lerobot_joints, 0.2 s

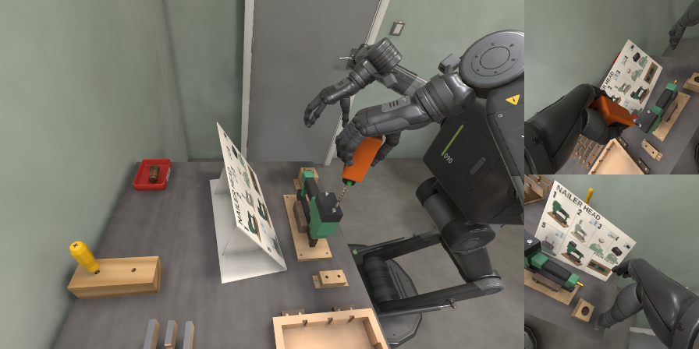R joints 106 43 -76 117 -105 92 -113, 450 -125 318, 0 0 -100, 99 10 0, 96, tips 15 -12 123, 21 105 125, 4 107 126, -13 107 122, -28 104 102. L joints 105 42 -60 105 83 -98 42, 460 148 402, 0 1 -100, -94 34 0, 36, tips 15 -21 125, 21 -71 125, 4 -72 126, -12 -65 122, -28 -68 109. Torso joints 284. Base. Camera 678 519 675, -5 -74 -67, -100 -1 8
{"right_j1.pos": 106.0, "right_j2.pos": 42.8, "right_j3.pos": -76.0, "right_j4.pos": 117.2, "right_j5.pos": -105.3, "right_j6.pos": 92.2, "right_j7.pos": -113.0, "right_grip.pos": 100, "right_thumb_x.pos": 15.2, "right_thumb_y.pos": -11.9, "right_thumb_z.pos": 122.9, "right_index_x.pos": 20.9, "right_index_y.pos": 104.7, "right_index_z.pos": 124.6, "right_middle_x.pos": 3.5, "right_middle_y.pos": 106.5, "right_middle_z.pos": 125.8, "right_ring_x.pos": -12.7, "right_ring_y.pos": 107.2, "right_ring_z.pos": 121.8, "right_little_x.pos": -28.2, "right_little_y.pos": 104.3, "right_little_z.pos": 102.2, "left_j1.pos": 105.0, "left_j2.pos": 41.8, "left_j3.pos": -60.3, "left_j4.pos": 105.2, "left_j5.pos": 82.7, "left_j6.pos": -97.6, "left_j7.pos": 42.1, "left_grip.pos": 37, "left_thumb_x.pos": 15.2, "left_thumb_y.pos": -21.1, "left_thumb_z.pos": 124.5, "left_index_x.pos": 20.9, "left_index_y.pos": -71.4, "left_index_z.pos": 125.1, "left_middle_x.pos": 4.0, "left_middle_y.pos": -72.1, "left_middle_z.pos": 125.8, "left_ring_x.pos": -12.2, "left_ring_y.pos": -65.2, "left_ring_z.pos": 121.5, "left_little_x.pos": -27.7, "left_little_y.pos": -67.7, "left_little_z.pos": 109.1, "t1.pos": 284.1, "forward.pos": 0.0, "left.pos": 0.0, "turn_left.pos": 0.0}

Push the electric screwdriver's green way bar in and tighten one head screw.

{"right_j1.pos": 106.0, "right_j2.pos": 42.8, "right_j3.pos": -76.0, "right_j4.pos": 117.3, "right_j5.pos": -105.3, "right_j6.pos": 92.2, "right_j7.pos": -113.0, "right_grip.pos": 100, "right_thumb_x.pos": 15.2, "right_thumb_y.pos": -12.2, "right_thumb_z.pos": 123.5, "right_index_x.pos": 20.9, "right_index_y.pos": 106.4, "right_index_z.pos": 124.3, "right_middle_x.pos": 3.6, "right_middle_y.pos": 106.7, "right_middle_z.pos": 125.7, "right_ring_x.pos": -12.7, "right_ring_y.pos": 107.2, "right_ring_z.pos": 121.8, "right_little_x.pos": -28.3, "right_little_y.pos": 104.0, "right_little_z.pos": 102.1, "left_j1.pos": 105.1, "left_j2.pos": 41.7, "left_j3.pos": -60.3, "left_j4.pos": 105.0, "left_j5.pos": 82.8, "left_j6.pos": -97.7, "left_j7.pos": 42.1, "left_grip.pos": 21, "left_thumb_x.pos": 19.2, "left_thumb_y.pos": -62.0, "left_thumb_z.pos": 108.4, "left_index_x.pos": 20.8, "left_index_y.pos": -46.1, "left_index_z.pos": 117.0, "left_middle_x.pos": 4.5, "left_middle_y.pos": -57.0, "left_middle_z.pos": 120.7, "left_ring_x.pos": -12.2, "left_ring_y.pos": -65.2, "left_ring_z.pos": 121.6, "left_little_x.pos": -27.6, "left_little_y.pos": -67.6, "left_little_z.pos": 109.1, "t1.pos": 284.2, "forward.pos": 0.0, "left.pos": 0.2, "turn_left.pos": 0.0}
